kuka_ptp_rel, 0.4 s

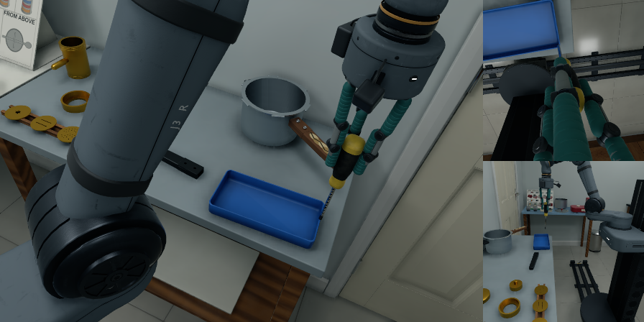R joints 23 11 18 86 -25 89 -97, 507 -260 237, 2 0 -100, 60 -80 1, 33. Torso joints 718. Base. Camera 66 -242 592, 68 23 -69, 41 -91 10

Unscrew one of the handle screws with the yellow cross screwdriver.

PTP_REL {A1 -8.44, A2 7.77, A3 0.45, A4 -3.30, A5 0.86, A6 0.54, A7 45.67}
GRIP(0.0)
SET_base({forward 0.0, left -0.3, turn_left 0.00})
